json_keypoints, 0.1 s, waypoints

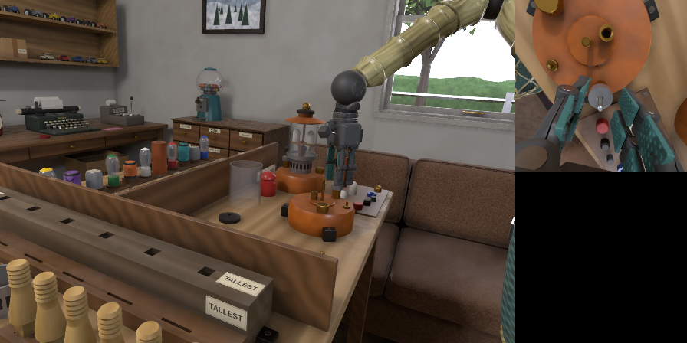R 595 -103 114, 0 -2 -100, 87 -50 1, 38. Camera 170 701 358, 64 -72 -27, -73 -68 5
{"arm": {"points": [595.1, -100.9, 233.9, 569.9, -88.5, 113.7, 620.1, -117.3, 114.1]}}

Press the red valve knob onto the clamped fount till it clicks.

{"arm": {"points": [587.5, -121.8, 263.9, 565.2, -104.8, 143.7, 609.0, -142.6, 144.1]}}
